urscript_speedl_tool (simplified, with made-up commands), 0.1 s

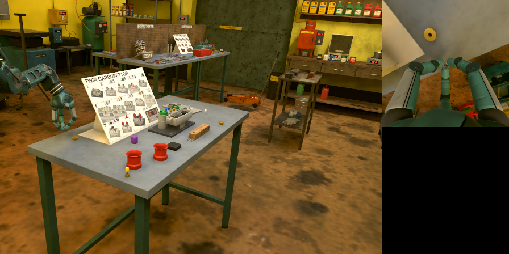R -523 499 1243, 0 100 0, -100 0 -7, 10, tips 0 -13 152, 11 7 153, -12 7 152. Base. Camera 545, 2 35 94, 100 -7 0

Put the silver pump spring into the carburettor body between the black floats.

speedl(in_tool([0.161, 0.071, -0.052, 0.00, -0.03, -0.28]), a=5)
rq_move(255)
set_thumb([0.000, 0.000, 0.000])
set_index([0.000, 0.000, 0.000])
set_middle([0.000, 0.000, 0.000])
set_base([0.000, 0.000, 0.00])
